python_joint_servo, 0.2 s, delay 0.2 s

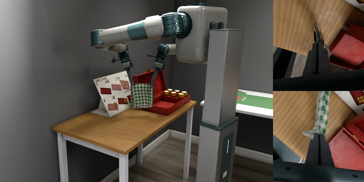R joints 61 36 -89 131 -131 82 49, 457 -79 247, 21 20 -96, 70 -71 1, 2. L joints 79 22 -100 91 -85 69 -69, 556 22 246, -21 -20 -96, 70 -71 0, 3. Torso joints 936. Base. Camera -736 1334 700, 66 -70 -26, -72 -69 1
right.servo_j([1.061, 0.636, -1.547, 2.284, -2.294, 1.435, 0.855])
right.gripper.move(0.002)
left.servo_j([1.375, 0.386, -1.752, 1.593, -1.491, 1.210, -1.200])
left.gripper.move(0.003)
torso.move(0.936)
base.move(0.000, 0.000, 0.000)

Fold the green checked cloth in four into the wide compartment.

right.servo_j([1.170, 0.954, -1.599, 2.240, -1.985, 1.144, 0.016])
right.gripper.move(0.000)
left.servo_j([1.384, 0.340, -1.787, 1.844, -1.725, 1.082, -0.328])
left.gripper.move(0.002)
